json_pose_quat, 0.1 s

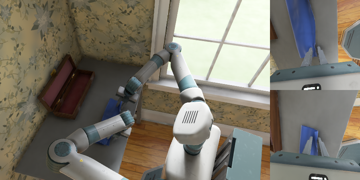R 543 -261 824, 37 8 -93, -91 -19 -38, 23. L 479 -36 823, 37 7 -93, -91 -19 -38, 23. Base. Camera 133 374 1896, 27 -58 -77, -90 -43 0
{"right": {"position": [0.543, -0.261, 0.824], "rotation": [0.149, -0.761, 0.620, -0.122], "gripper": 0.023}, "left": {"position": [0.479, -0.036, 0.823], "rotation": [0.148, -0.761, 0.619, -0.122], "gripper": 0.023}, "base": [0.000, 0.000, 0.000]}

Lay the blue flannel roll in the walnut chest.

{"right": {"position": [0.541, -0.262, 0.829]}, "left": {"position": [0.477, -0.037, 0.829]}}
